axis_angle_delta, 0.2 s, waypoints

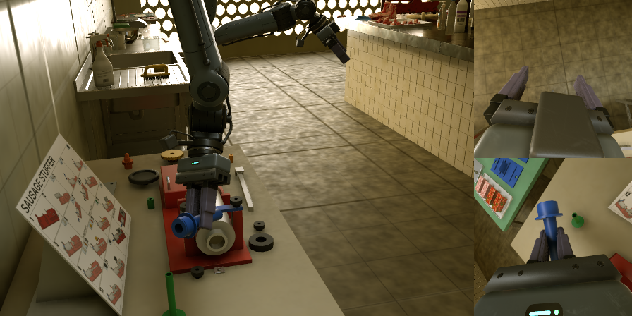R 84 -656 209, -4 -62 -78, -87 41 -28, 20. L 466 275 347, 64 6 -77, -3 -99 -10, 94. Base. Camera 220 -1432 643, -7 93 -37, 100 7 -4

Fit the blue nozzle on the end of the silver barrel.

right position: 0.5 -0.2 -0.8; rotation: 0.10 -0.44 -0.89 13.5; gripper: 0.9
left position: 0.0 0.0 0.0
base: 0.0 0.0 0.0
